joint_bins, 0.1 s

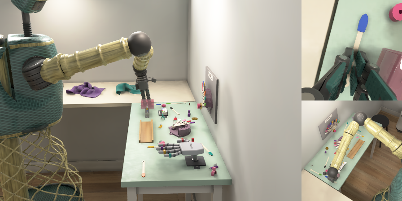R joints 110 28 59 111 -91 -66 101, 702 -42 21, 16 -6 -98, -36 -93 0, 8. Torso joints 555. Camera -7 -1924 677, 35 89 -31, 93 -37 -2

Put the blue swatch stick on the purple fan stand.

131 128 129 129 131 127 127 12 128
